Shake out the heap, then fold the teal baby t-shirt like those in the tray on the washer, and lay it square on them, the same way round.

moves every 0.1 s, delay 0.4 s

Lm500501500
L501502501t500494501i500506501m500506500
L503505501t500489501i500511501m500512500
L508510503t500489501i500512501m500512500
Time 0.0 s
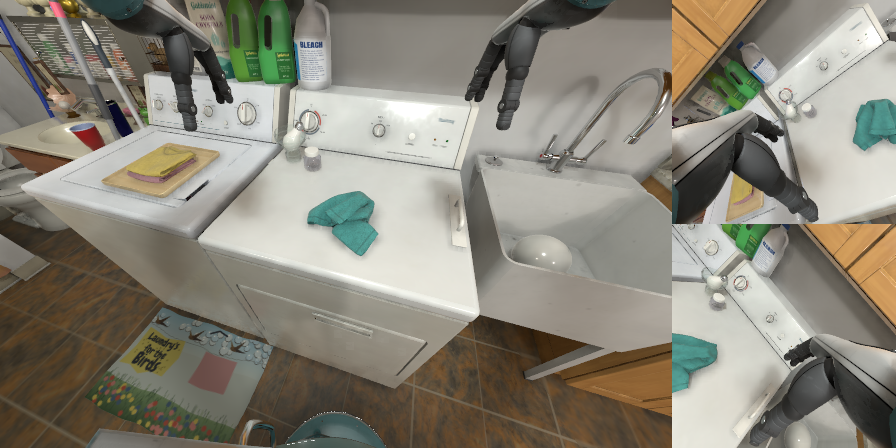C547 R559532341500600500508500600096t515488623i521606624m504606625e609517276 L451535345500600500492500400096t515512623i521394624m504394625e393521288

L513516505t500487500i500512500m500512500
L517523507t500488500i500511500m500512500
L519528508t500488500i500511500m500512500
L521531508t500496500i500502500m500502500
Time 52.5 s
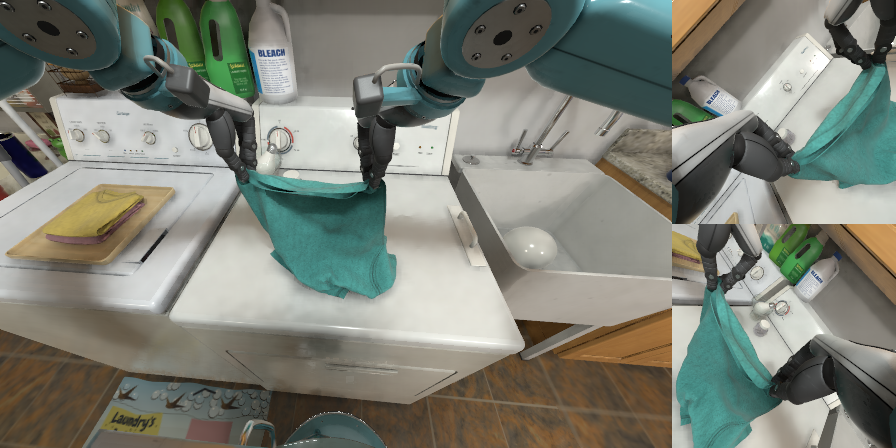C547 R515551322500600500471500596000t516538625i521551626m508552626e593521288 L466551326500600500471500404000t517463625i522448626m506457623e390525287

hold
hold
hold
hold
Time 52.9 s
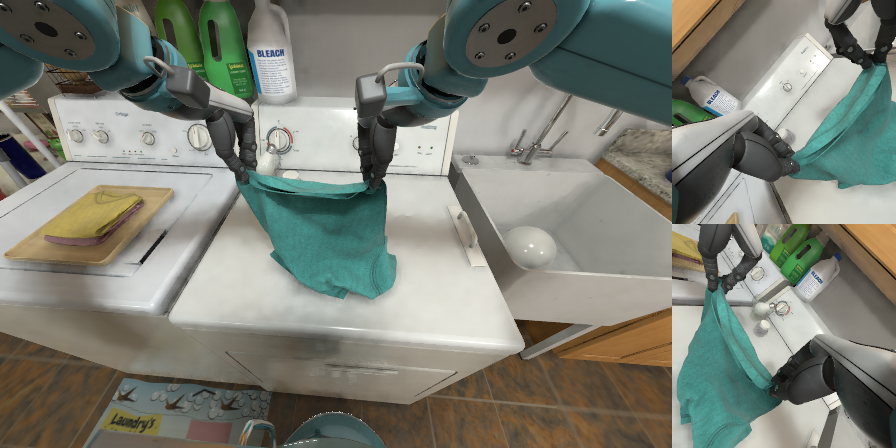C547 R515551321500600500470500595000t516538625i521551626m508552626e594521288 L466551325500600500471500404000t517463625i522448626m506457623e390525287

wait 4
R501501502 L501501502
R502502504 L501502504
R503503508 L503503508
R504505511 L504505512
R506507516 L505507516
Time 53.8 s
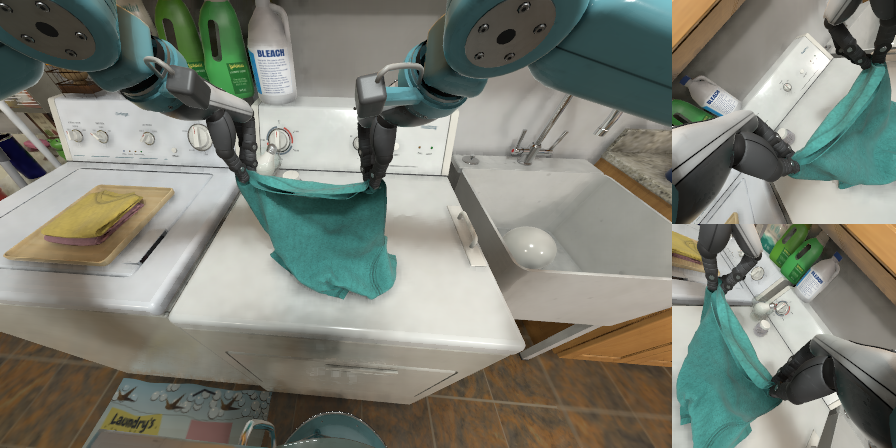C547 R515551321500600500470500595000t516538625i521551626m508552626e594521288 L466551325500600500471500404000t517463625i522448626m506457623e391525287

R507509519 L507509519
R509512522 L509511522
R509514524 L509514524
R510515525 L509515525
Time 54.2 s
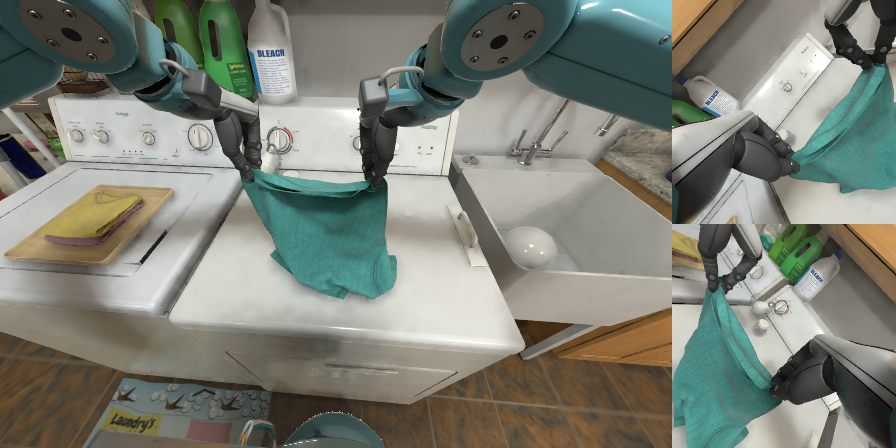C547 R516552324500600500470500595000t516538625i521551626m508552626e594523288 L467552329500600500471500404000t517463625i522448626m506457623e392526288

R509515524 L509515524
R509516523 L509515523
R509516522 L509517522
R509518522 L509518522e511506508
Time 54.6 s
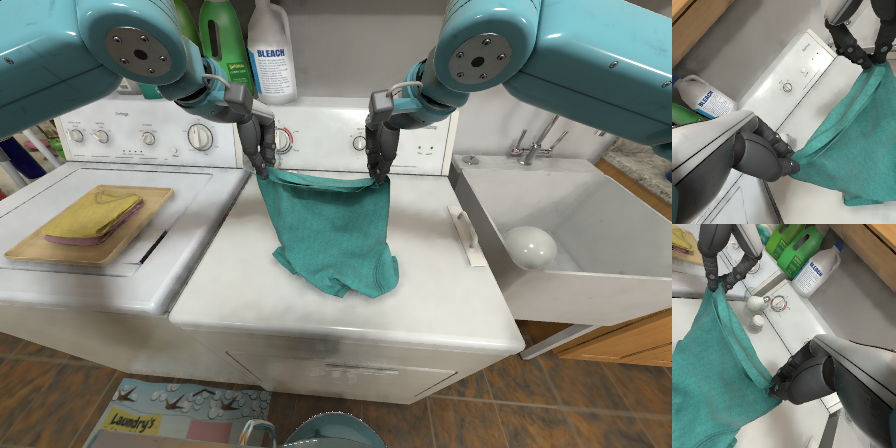C547 R520557334500600500470500595000t516538625i521551626m508552626e596527289 L471557338500600499471499404000t517463625i522448626m506457623e396528292

R509519522e500508501 L508519522e510505507
R509520521 L508520521
R508520520 L508521520
R508522519 L508522520
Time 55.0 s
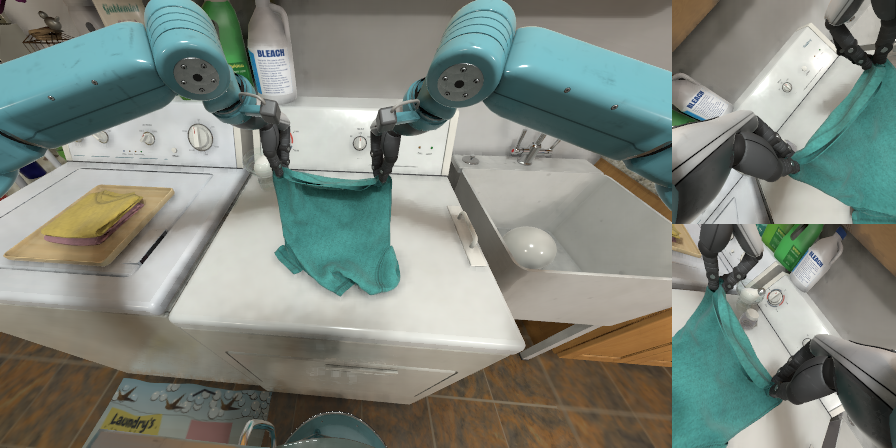C547 R524564343500600500470500595000t516538625i521551626m508552626e596532290 L475563348500600499471499404000t517463625i522448626m506457623e401532297

R508522520 L508522520
R508522520 L508522519
R508522519 L508522519
R508523518 L508522518
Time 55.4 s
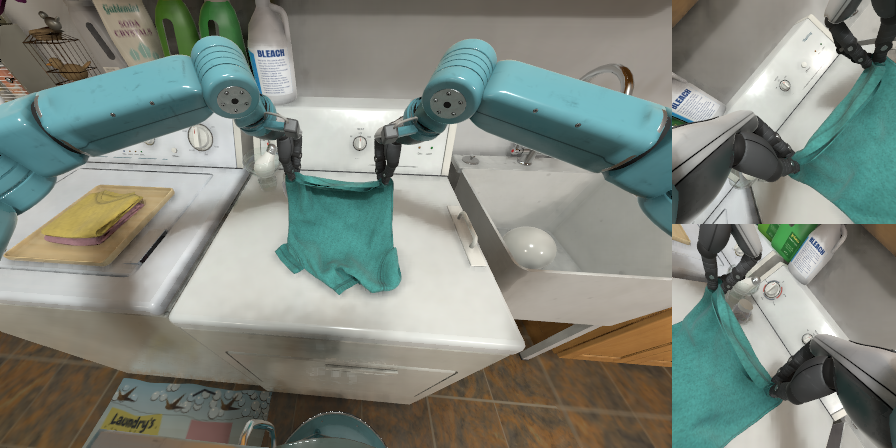C547 R527572353500600500470500595000t516538625i521551626m508552626e596536290 L478572357500600499471499404000t517463625i522448626m506457623e406535300

R508523518 L508523518
R508523518 L508523518
R508523517 L508524518
R507523517 L507523517
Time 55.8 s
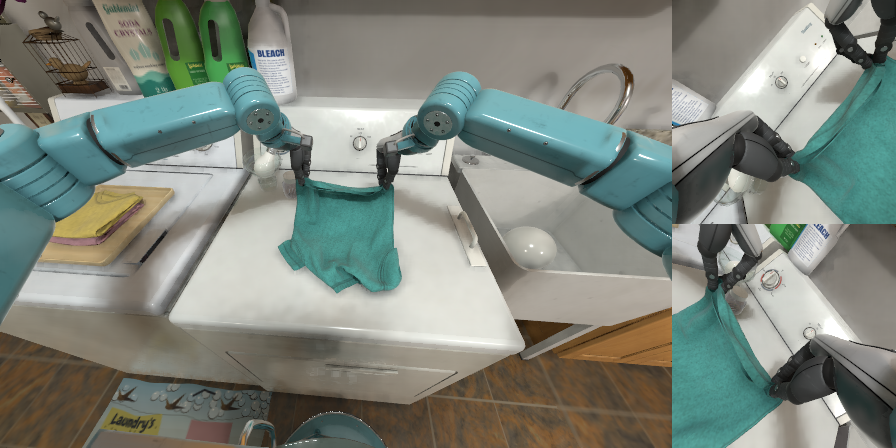C547 R531581361500600500470500595000t516538625i521551626m508552626e595541291 L482581365500600499471499404000t517463625i522448626m506457623e412540303

R506524517 L506523517
R506522516e490507504 L505522515
R504519514 L505519514
R503514511 L503516511
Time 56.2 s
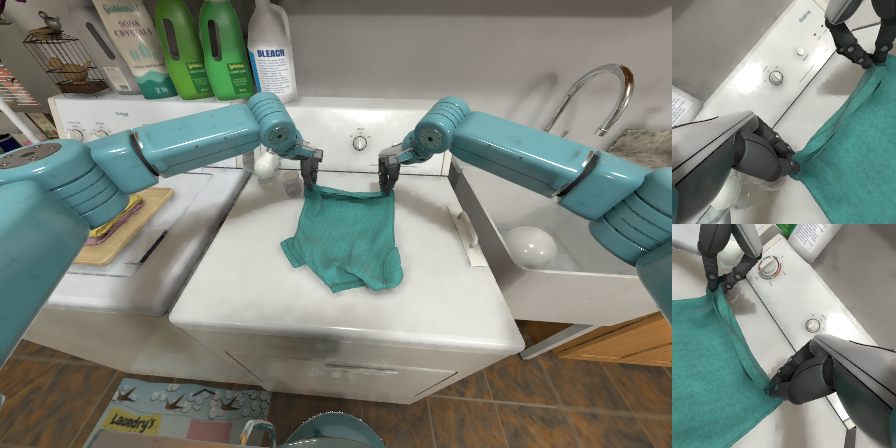C547 R534591369500600500470500595000t516538625i521551626m508552626e592547292 L485591373500600499471499404000t517463625i522448626m506457623e419545306

R502512508 L502512509e509503501
R502509506 L501508506
R500505504 L501504504
R500502502 L500503502
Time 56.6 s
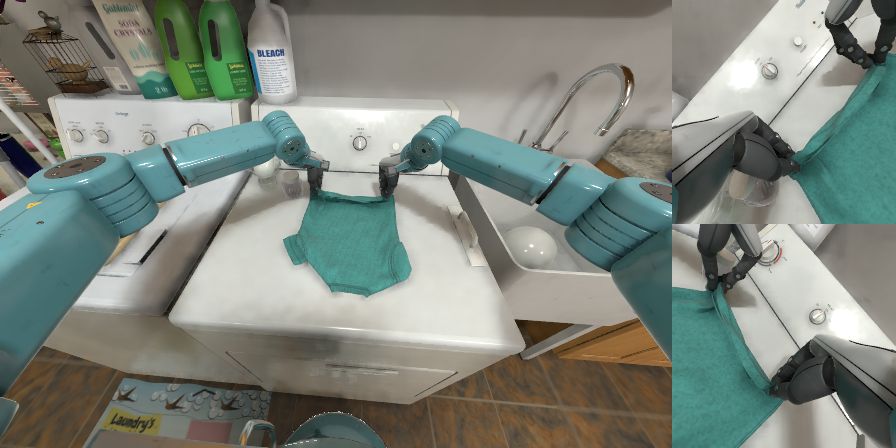C547 R537600375500600500470500595000t516538625i521551626m508552626e588550294 L487601379500600499471499404000t517463625i522448626m506457623e426550307

hold
L500500500
hold
L500500500
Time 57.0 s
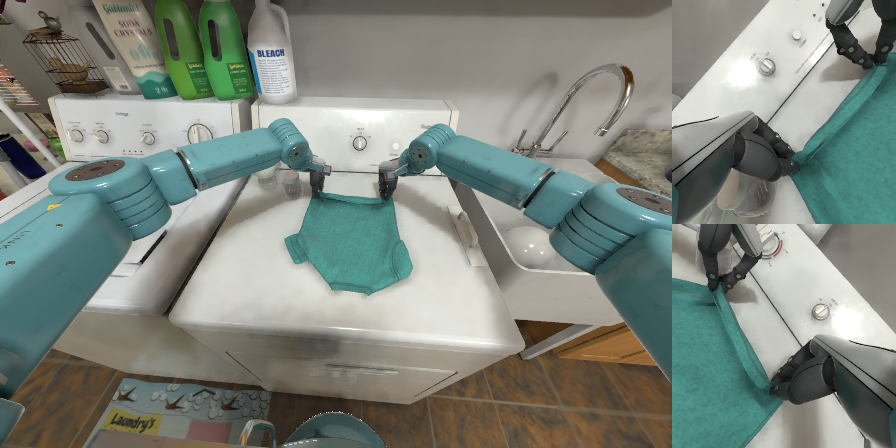C547 R537605378500600500470500595000t516538625i521551626m508552626e585552294 L488604382500600500471500404000t517463625i522448626m506457623e429551307

R500503501 L500503501
R500506502 L500506502
R500508503 L500508502
R500507502 L500507502
R500505501 L500504501
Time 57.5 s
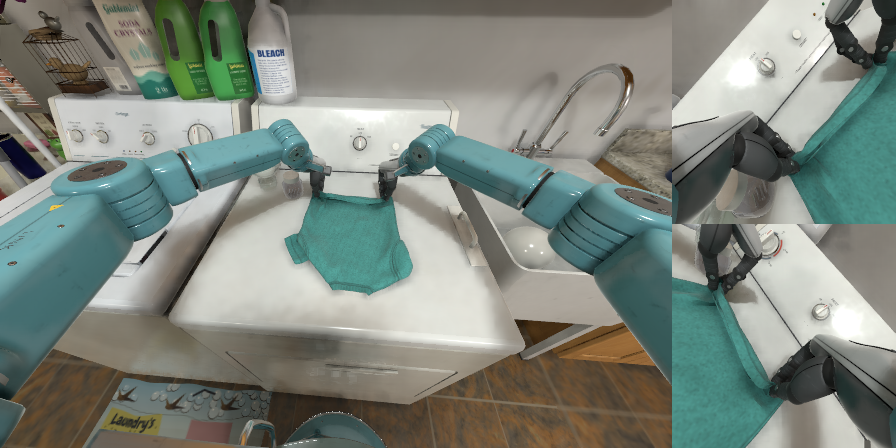C547 R537605378500600500470500595000t516538625i521551626m508552626e585553294 L488605382500600500471500404000t517463625i522448626m506457623e429551308

L500502501
hold
hold
R500500501t504537482i497476488 L501501501t502464482
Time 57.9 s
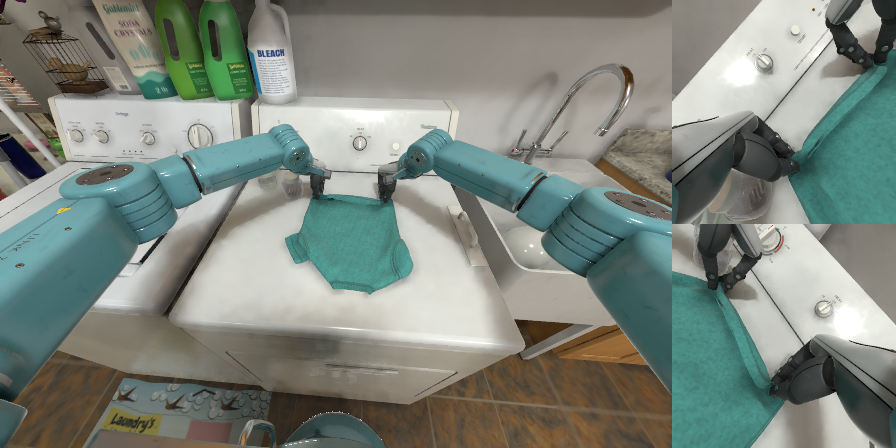C547 R538608379500600500470500595000t516538625i521551626m508552626e584554295 L488608383500600500471500404000t517463625i522448626m506457623e430553308

R500500503t502527488i498484493m497493496 L501501502t501474488i498517492m499499499
R500501504t500507496i500504500m497504499 L500501503t499493496i499500498m499488502
R500501505t499492499i498510500m499512500 L500501505t498507499i500488500m499479503
R500500506t500489499i496513499m499513500 L501500506t498511500i501488499m499482503
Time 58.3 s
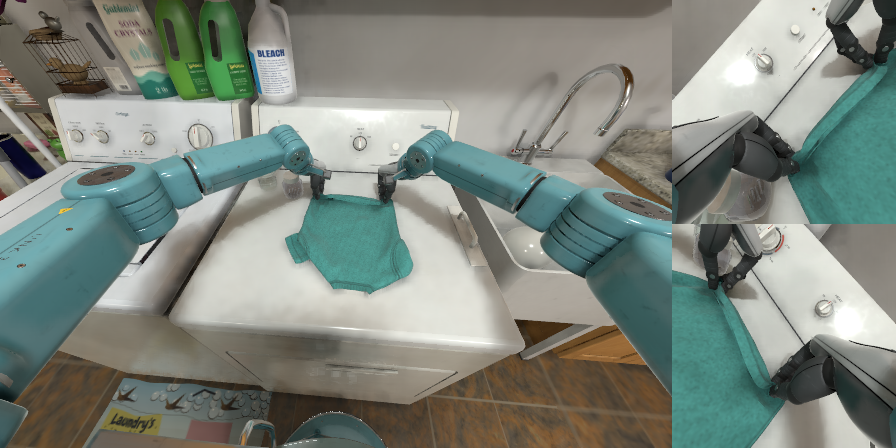C547 R538608379500600500470500595000t516538625i521551626m508552626e583554295 L488608384500600500471500404000t517463625i522448626m506457623e431553308

R500500507t500486500i498514499m499511500 L501500507t498513501i501488499m499484502
R500500508t500494500i499507500m499504500 L501500508t499507500i500495499m500494500
R501500509 L501500509t500501500i500499500m500498500
R501500512m500499500 L501500511i500501501m500501500
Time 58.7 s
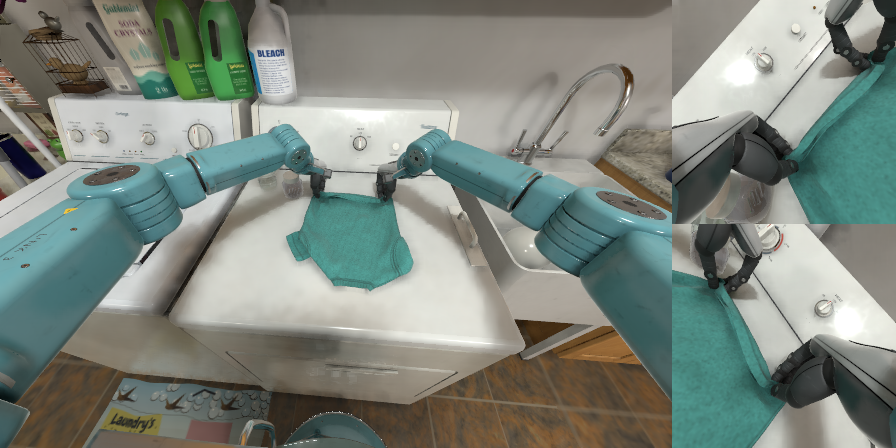C547 R538608381500600500470500595007t515536624i522557626m505560625e582554295 L488608385500600500471500404007t516464624i521441626m505442625e432553308

R501500514t500501500 L501500513m500501500
R501499515 L501500515i500501500
R501499514 L501499515
R501497511 L501496512
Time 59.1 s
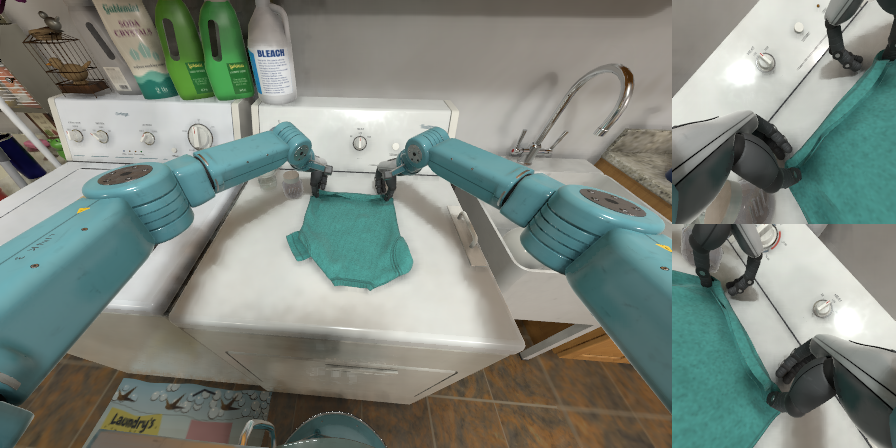C547 R538608384500600500470500595024t515527624i521566625m504566625e577554296 L489608389500600500471500404024t515473624i521433625m504434625e436553308

R500496506 L501493509
R500497503e478493500 L500494505
hold
L500500501
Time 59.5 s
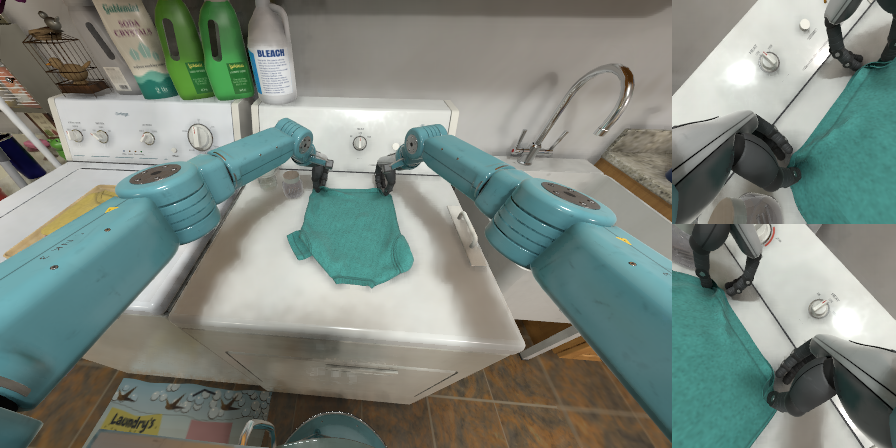C547 R538608390499600500470500595023t515528624i521566625m504566625e565553298 L489608394500600499471499404022t515472624i521435625m504434625e446553308

hold
hold
hold
R500496499e510500502 L499497499
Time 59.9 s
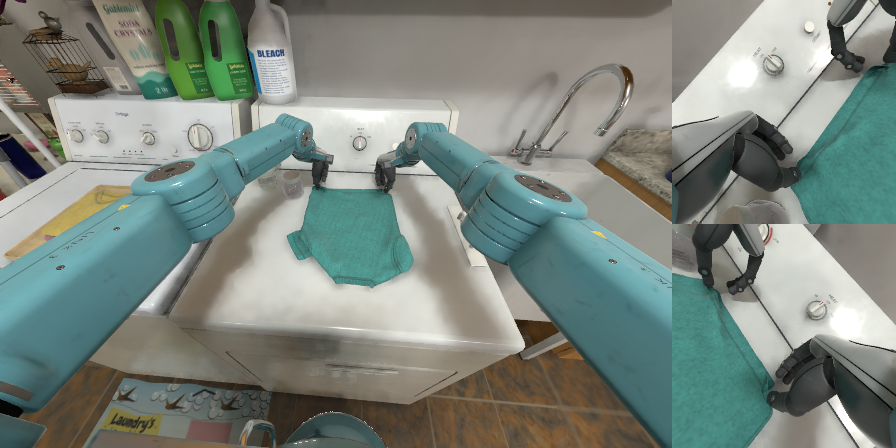C547 R538607392500600500470500595023t515528624i521566625m504566625e556551298 L489606396500600500471500404022t515472624i521435625m504434625e452551308

R500492498e523500502 L500493498
R501486495e533498501 L500487496
R500481491e535495500 L500483493
R500475484499497500500e540492497 L500479487500501500500
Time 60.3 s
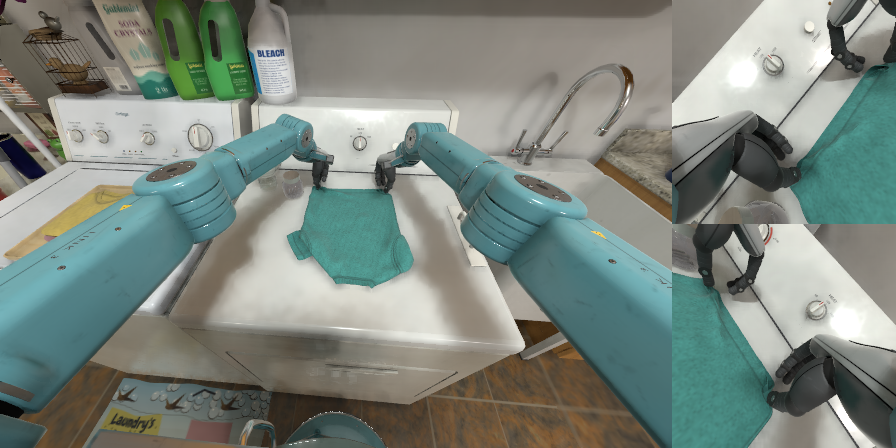C547 R538607392500600500470500595023t515528624i521566625m504566625e556551298 L489606396500600500471500404022t515472624i521435625m504434625e453551308

R500474476499494500500 L499477481500503500500
R501476469500491500500 L499477475500505500500e462488499
R502479465500489500500 L499479469500507500500e462487497
R503486465499488500500 L498487467499508500500
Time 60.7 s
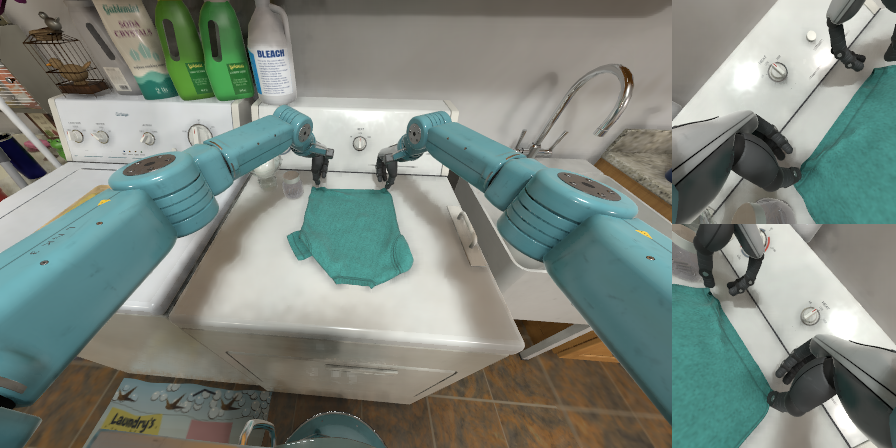C547 R538600389500600500470500595023t515528624i521566625m504566625e568550298 L489600394500600500471500404022t515472624i521435625m504434625e446550308

R503492469499487500500 L496494469499509500500
R503495472499486501500 L495498471499511499500
R504496473499486501500 L493500470499512499500
R504496473499486500500 L491501470499512500500
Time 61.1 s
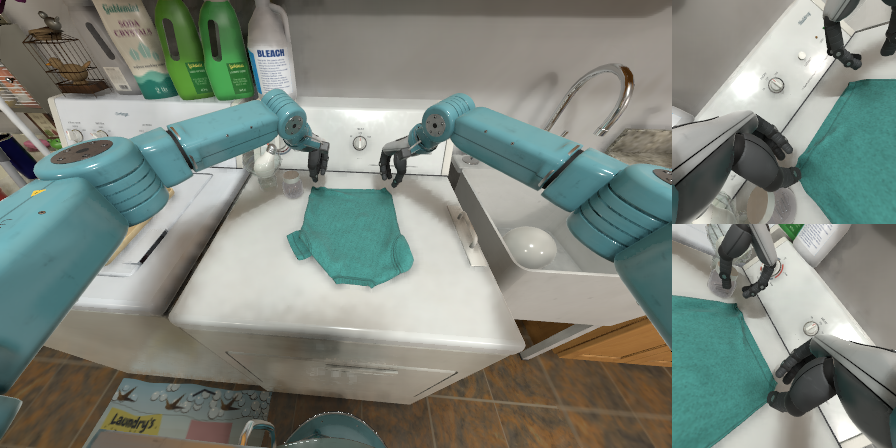C547 R539590376501600501457500590023t515528624i521566625m504566625e587546294 L489591383499600501463501407022t515472624i521435625m504434625e430545308

R504496474499485500500 L490501471499512500500
R504497475499485500500 L490501472499512500500
R504497475499486500500e515499489 L490501472499512500500e476499488
R503497476499486500500e514499489 L489501471499512500500
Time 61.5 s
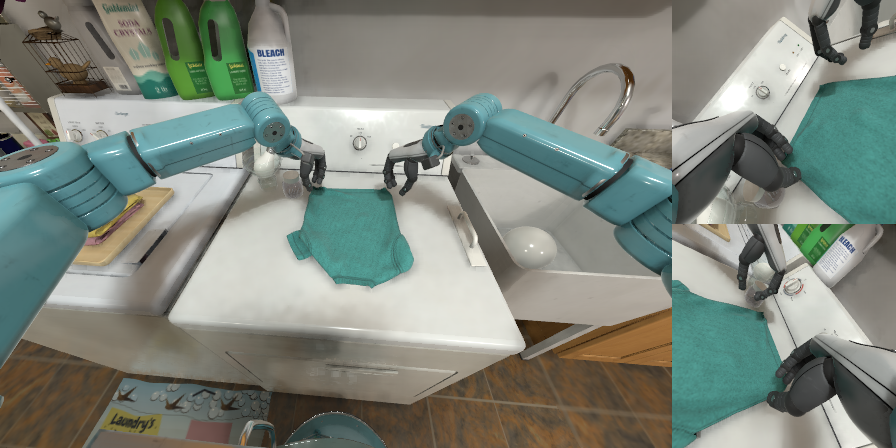C547 R540588363500600501440500580023t515528624i521566625m504566625e599547289 L486590370500600501450501414022t515472624i521435625m504434625e417545305

R503497477499486501500e512500491 L489501471500512500500
R503499478499486501500 L490505472499511500500
R503499480500487500500 L492508472499509500500
R503499481500487500500 L492512472499508500500
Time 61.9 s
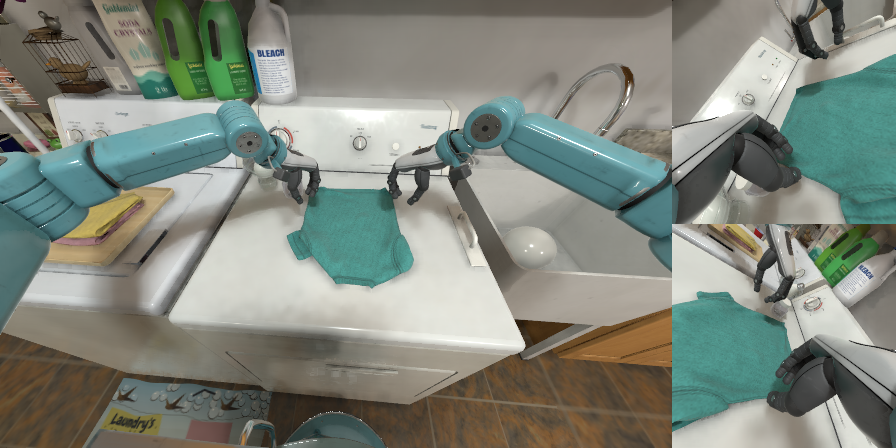C547 R542587353501600500425500566023t515528624i521566625m504566625e606548284 L482590358500600501435501424022t515472624i521435625m504434625e406546300

R503499483499487500500 L492517473500507500500
R503500487499489500500 L493518478500506500500
R501500490500491500500 L495516483499505500500
R501500493500494500500 L497511488499503500500
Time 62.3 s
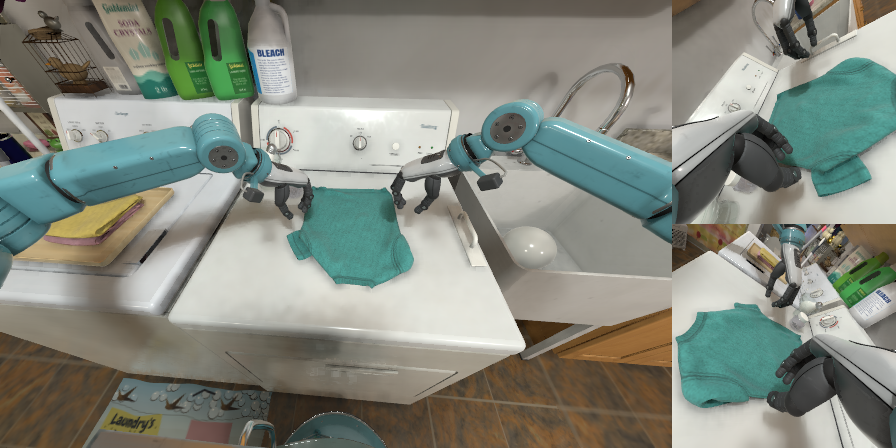C547 R543586343500600501413500550023t515528624i521566625m504566625e611548280 L478593345500600501425501434022t515472624i521435625m504434625e397547295

R501500496499497500500 L498507493499502500500
L499503497
hold
hold
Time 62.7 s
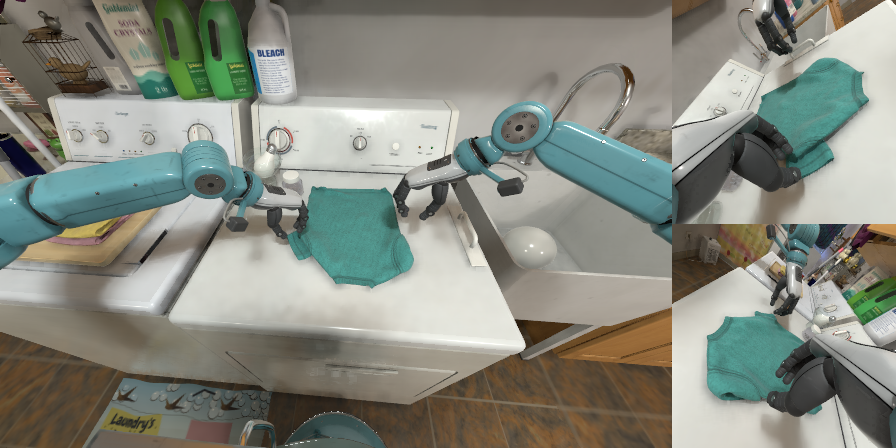C547 R544586338500600500407500536023t515528624i521566625m504566625e613549278 L475599337500600500419500441022t515472624i521435625m504434625e391550290

L500502500
L500504499
L499507499
L499509499
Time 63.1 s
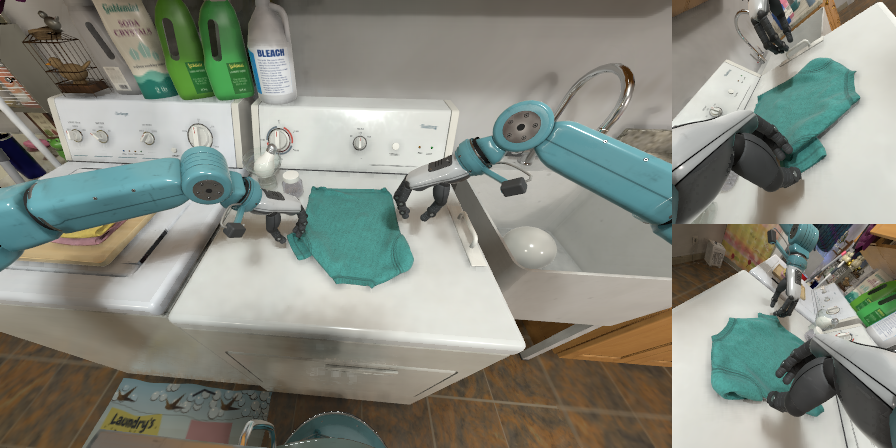C547 R544586337500600500406500534023t515528624i521566625m504566625e613549278 L475601335500600500419500442022t515472624i521435625m504434625e390551289

L499510499
L499509498
L499509498e499500499
L499509499
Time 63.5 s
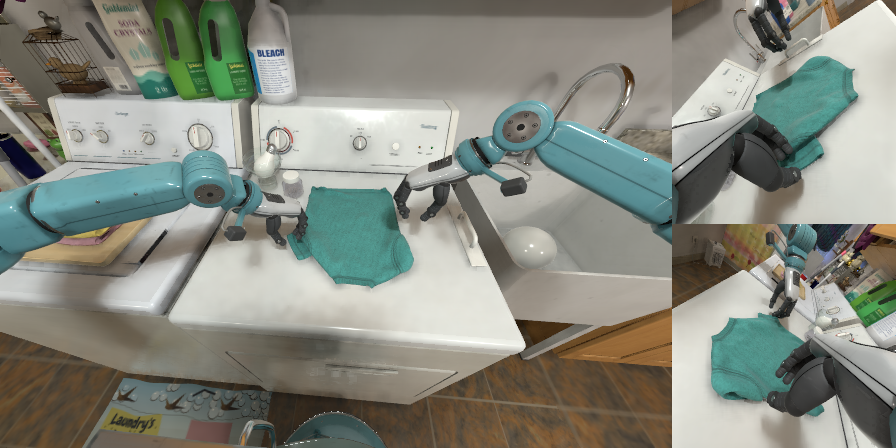C547 R544586337500600499406500534023t515528624i521566625m504566625e613549278 L475603335500600500419500442022t515472624i521435625m504434625e390552289

L499508500
L500506499
L500503499
hold
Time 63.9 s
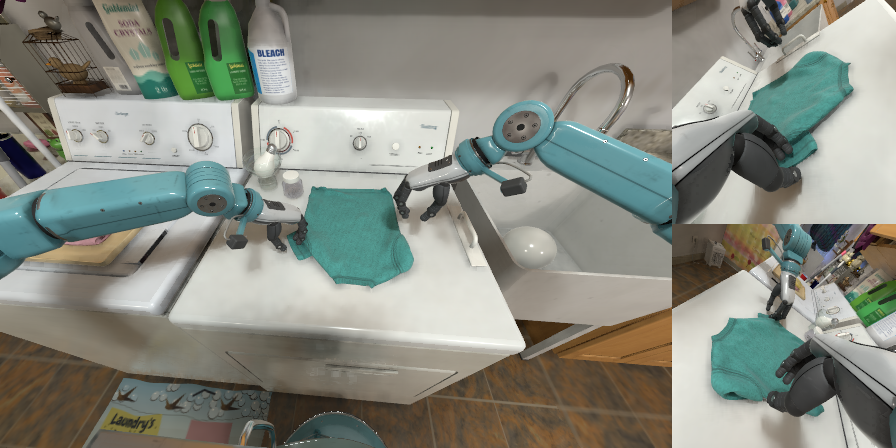C547 R544586337500600499406500534023t515528624i521566625m504566625e613549278 L474607334500600500419500442022t515472624i521435625m504434625e390553288

hold
Lt500496500i500505500m500505500
hold
Lt500496500i500505500m500505500
Lt500496500i500505500m500505500
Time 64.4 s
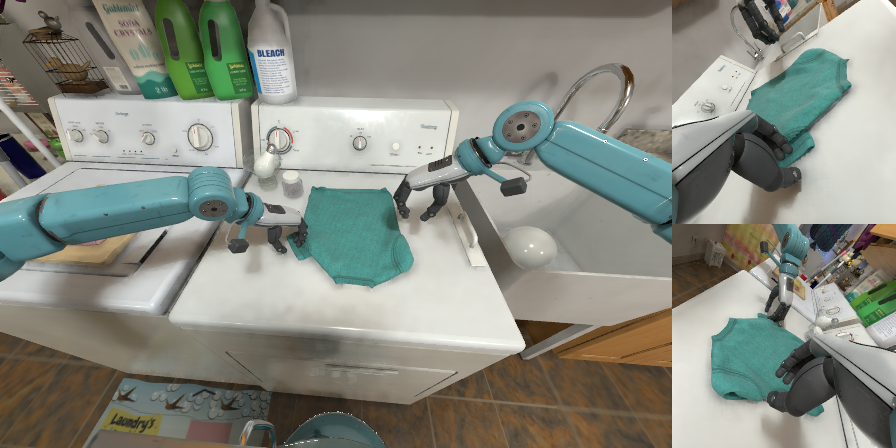C547 R544586337500600499406500534023t515528624i521566625m504566625e613549278 L474609334500600500419500442022t515472624i521435625m504434625e390553288

Lt500496500i500505500m500505500
Lt500496500i500505500m500505500
Lt500496500i500505500m500505500
Lt499496500i500505500m500505500
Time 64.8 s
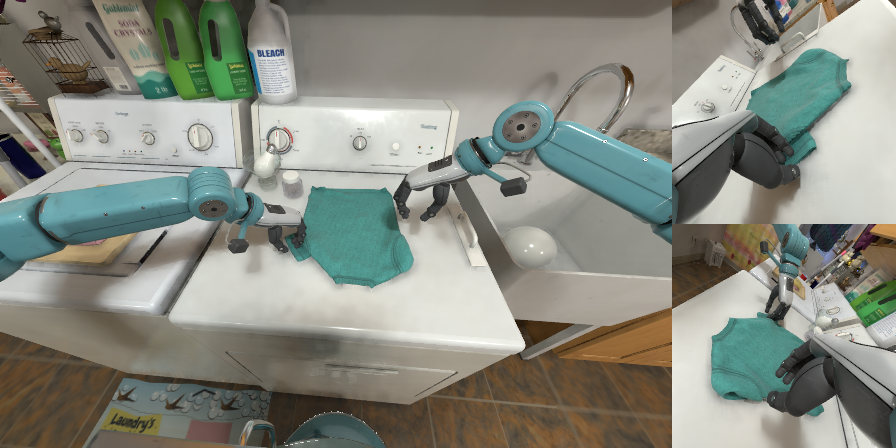C547 R544586337500600499406500534023t515528624i521566625m504566625e613549278 L474609334500600500419500442013t516468624i521440625m504440625e390553288

Lt499496500i500506499m500505500
Lt500495500i500506499m500505500
Lt500495500i500505499m500505500
Lt500494500
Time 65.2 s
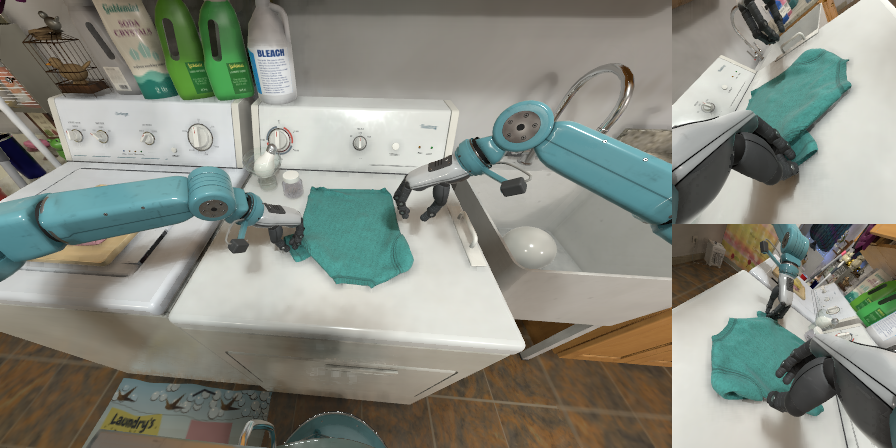C547 R544586337500600499406500534023t515528624i521566625m504566625e613549278 L474609334500600500419500442002t516463624i521446626m504446625e390553288

Lt500492499
Lt502485494i499509496m500505497
Lt503473488i497516493m501510495
Lt505464481i496522488m502513493
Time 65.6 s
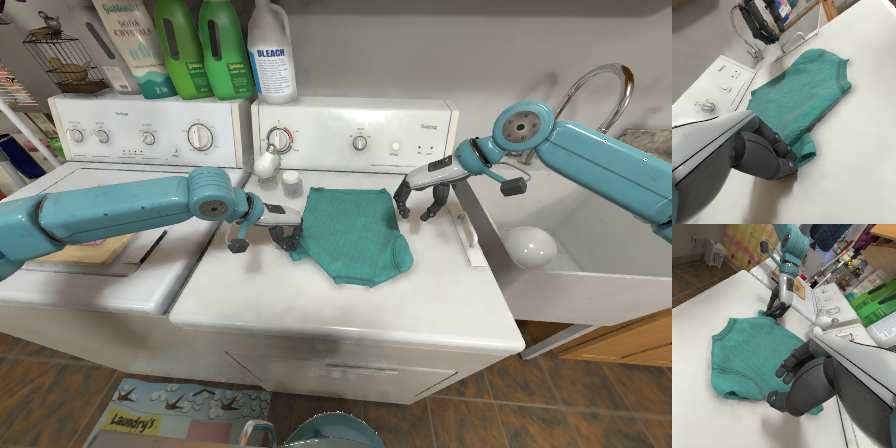C547 R544586337500600499406500534023t515528624i521566625m504566625e613549278 L474609334500600500419500442000t515461625i522450625m504451626e390553288

hold
Lt506468483m501510494
hold
hold
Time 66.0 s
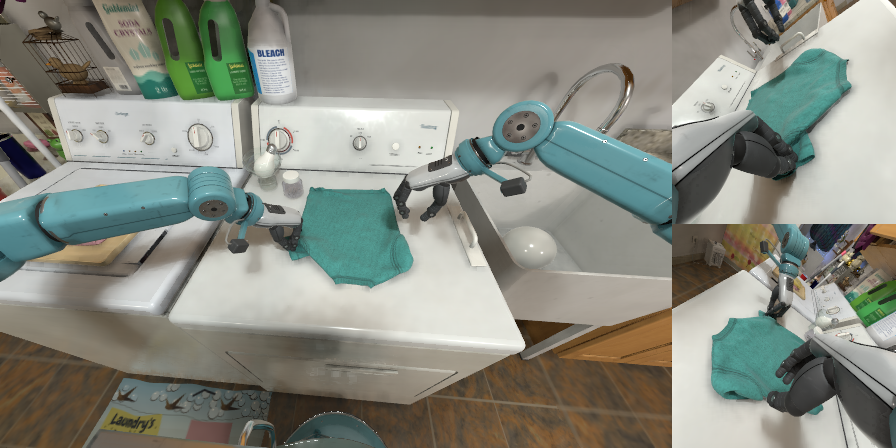C547 R544586337500600499406500534023t515528624i521566625m504566625e613549278 L474609334500600500419500442000t513456624i523453625m504454625e390553288

Lt506472484
hold
hold
hold
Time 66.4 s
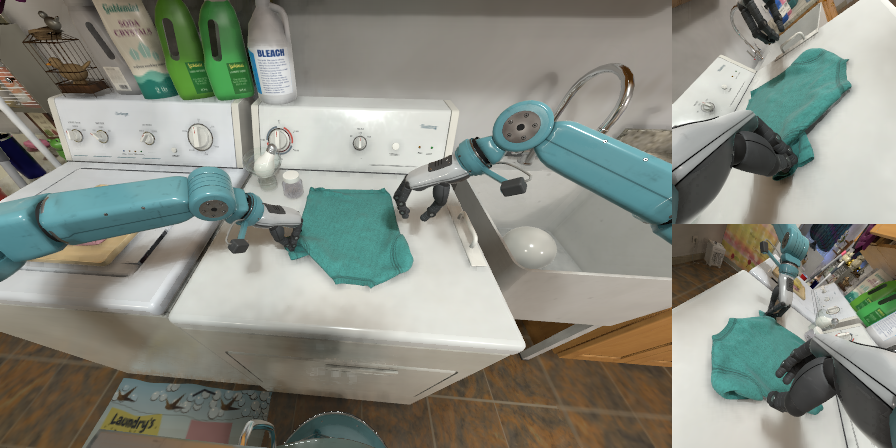C547 R544586337500600499406500534023t515528624i521566625m504566625e613549278 L474609334500600500419500442000t513452623i522454624m505455625e390553288

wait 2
L498496501500503500500
L495493502500506500500
L493492503501509500500
L492494504500511500500
L491496504500513500500
L492498504500513500500
L492499504500513500500
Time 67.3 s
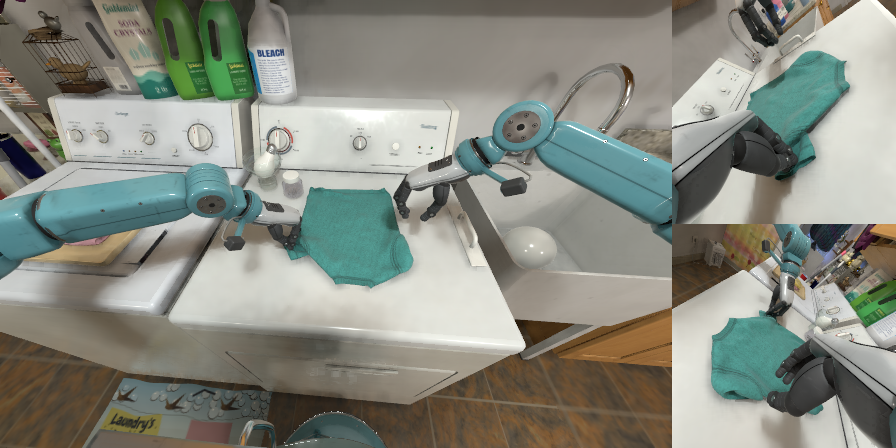C547 R544586337500600499406500534023t515528624i521566625m504566625e613549278 L473607334500600500416500445000t514452623i522454624m505454625e389553287

L493499504500513500500t501504501i499496501m499495500
L494499503500511500500i499495501
L496500502500507500500t502498499i499501499m500498499
L498500501500504500500t504483493i498514494m501505497
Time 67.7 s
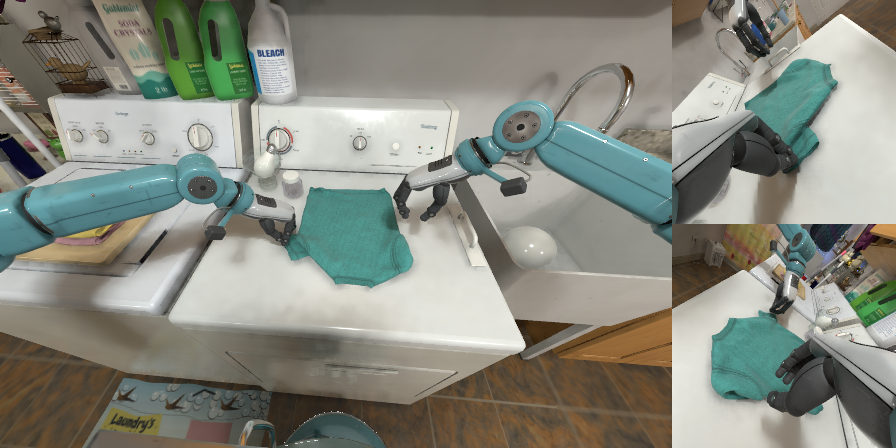C547 R544586337500600499406500534023t515528624i521566625m504566625e613549278 L470606336500600500408500461000t514452623i522454624m505454625e389552287

Lt503486493i499513495m500504498
Lt502496498i499506498m499501500
Lt500505500i499498500m499498501
Li499498501
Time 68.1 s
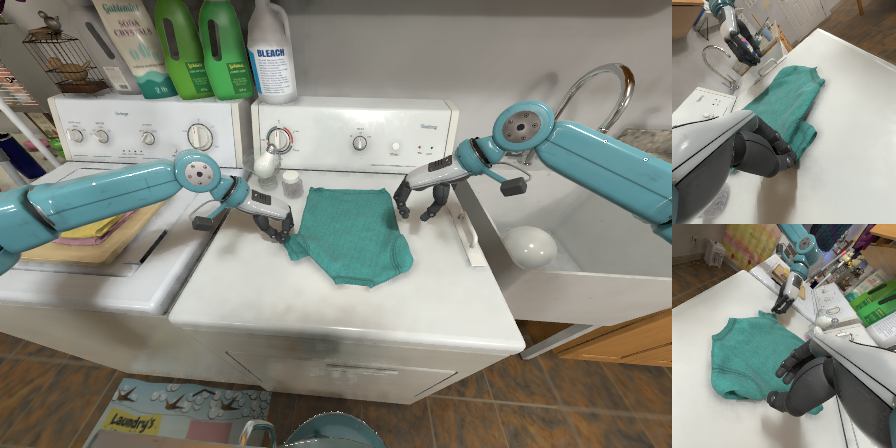C547 R544586337500600499406500534023t515528624i521566625m504566625e613549278 L467605337500600500403500475000t513452623i522449625m504451624e389552287

Lt500503500
L500500500500499500500m499498501
L501499500500498500500t500507501i501496501m499494502
L502498499500496500500t499517502i501487502m498487502
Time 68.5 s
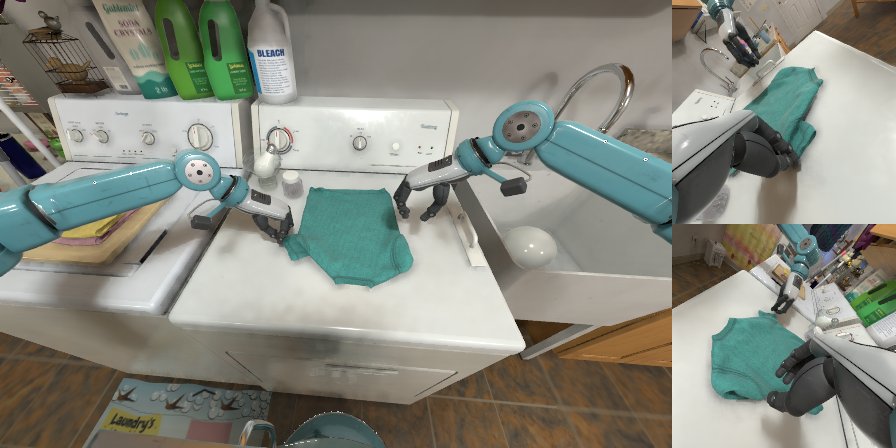C547 R544586337500600499406500534023t515528624i521566625m504566625e613549278 L467605337500600500403500477000t513452622i523451625m503451624e389553287

L504497498501494499500t500523501i500480501m498483502
L505497497501492498500t500517501i501483501m501485500
L506497497501490498500i500488500m501491500
L507498497500490498500t501503501i499496499m502497500
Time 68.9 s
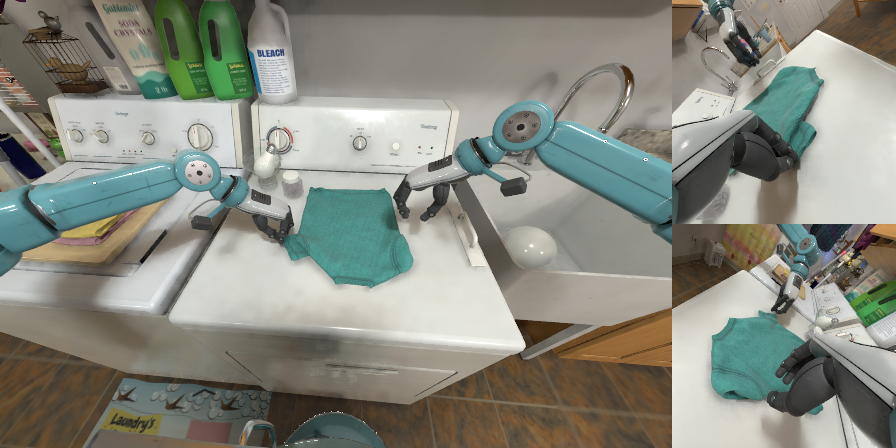C547 R544586337500600499406500534023t515528624i521566625m504566625e613549278 L467605337500600500403500476000t513454621i523450626m503450625e389552287

L507498497500490498500i498500498m501500499e497495498
L507499496501490498500t501499500
L507500496502490497500t501499500
L507501496502491497500
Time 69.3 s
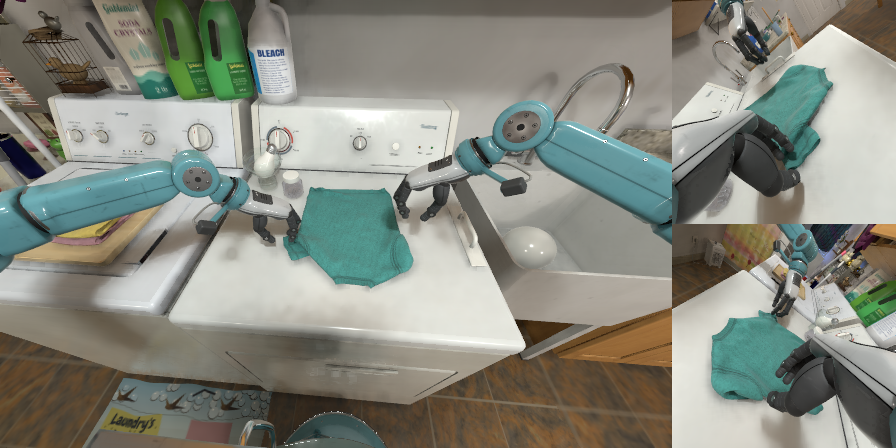C547 R544586337500600499406500534023t515528624i521566625m504566625e613549278 L469604336502600502406503465029t513476623i524431628m502431626e388552286

L505501497501493498500t501499501i499501500m501500500
L504501498501495498500
hold
hold
